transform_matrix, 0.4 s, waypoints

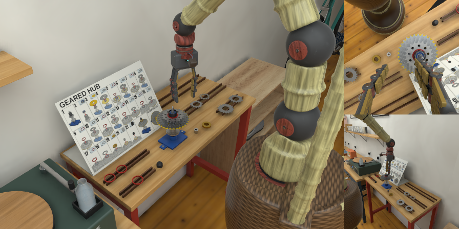R 454 -183 207, -4 8 -100, 70 71 2, 63. Base. Camera 55 821 919, 33 -73 -60, -91 -41 -1
matrix: -0.711 0.702 -0.044 0.454 0.699 0.711 0.075 -0.183 0.084 0.023 -0.996 0.207; gripper: 0.063
base: 0.000 0.000 0.000

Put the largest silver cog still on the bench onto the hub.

matrix: -0.381 0.925 -0.010 0.393 0.924 0.381 0.041 -0.301 0.042 0.006 -0.999 0.148; gripper: 0.086
